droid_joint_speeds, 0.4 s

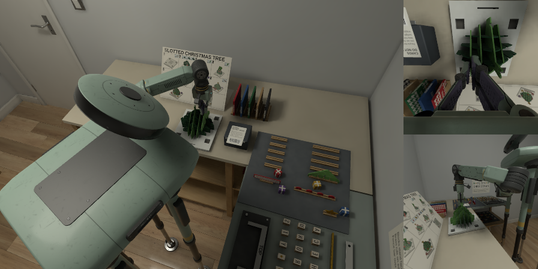R joints -83 104 70 118 68 101 120, 591 140 156, 0 0 -100, -34 94 0, 2. Torso joints 605. Base. Camera -85 -498 1097, 45 45 -77, 63 -77 -9

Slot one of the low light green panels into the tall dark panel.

[-0.01, -0.08, 0.11, 0.09, 0.12, -0.08, -0.03, 1.00, 0.000, 0.000, 0.000, 0.000]
